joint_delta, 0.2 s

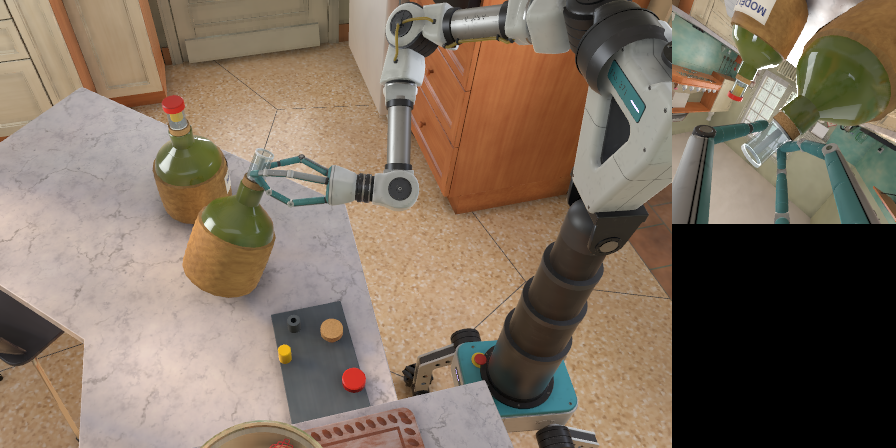R joints 64 41 -121 105 -37 -94 36, 642 -183 269, 98 -19 1, 19 98 -1, 35, tips 0 -33 198, -16 9 194, -20 7 203. Torso joints 463. Base. Camera 549 687 1137, -5 -65 -76, -100 8 0

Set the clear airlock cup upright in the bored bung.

R507486511494518509488531t500545484i472465470m565467458 B500500500
